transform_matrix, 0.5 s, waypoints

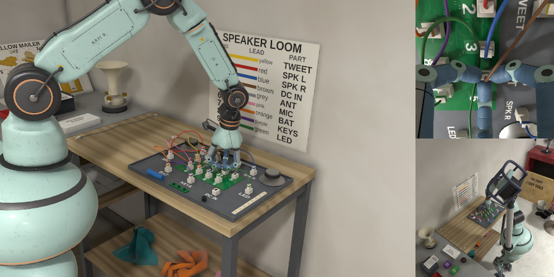R 461 -191 26, 0 13 -99, 87 -49 -6, 7, tips 0 -13 133, 12 8 133, -7 4 130. Base. Camera -412 -900 603, 69 61 -39, 67 -74 2
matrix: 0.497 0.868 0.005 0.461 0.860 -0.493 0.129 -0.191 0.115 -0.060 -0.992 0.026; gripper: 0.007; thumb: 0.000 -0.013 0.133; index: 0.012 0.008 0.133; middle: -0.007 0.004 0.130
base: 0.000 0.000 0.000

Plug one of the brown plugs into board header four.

matrix: 0.496 0.868 0.007 0.461 0.865 -0.494 0.089 -0.196 0.081 -0.038 -0.996 0.028; gripper: 0.000; thumb: 0.000 -0.008 0.131; index: 0.007 0.004 0.130; middle: -0.006 0.004 0.130
